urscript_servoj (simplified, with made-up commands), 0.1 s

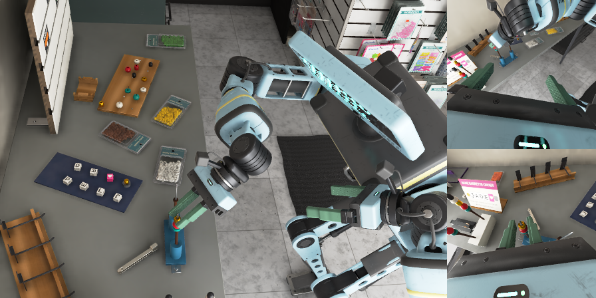R joints 141 3 -86 82 -126 75 70, 659 96 965, 77 20 -61, 24 -97 0, 23. L joints 114 61 -15 141 102 -84 17, 378 191 1072, 60 -62 -50, -79 -53 -30, 110. Torso joints 232. Base. Camera 830 684 1832, -27 -64 -72, -95 28 11
right: servoj([2.4623, 0.0514, -1.4995, 1.4295, -2.1944, 1.3153, 1.2189])
right: rq_move(201)
left: servoj([1.9940, 1.0731, -0.2534, 2.4688, 1.7889, -1.4703, 0.2959])
left: rq_move(0)
set_torso([0.232])
set_base([0.000, 0.000, 0.0000])

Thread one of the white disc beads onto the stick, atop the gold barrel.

right: servoj([2.4667, 0.0529, -1.4953, 1.4323, -2.1897, 1.3204, 1.2178])
right: rq_move(187)
set_base([0.000, 0.000, -0.0001])
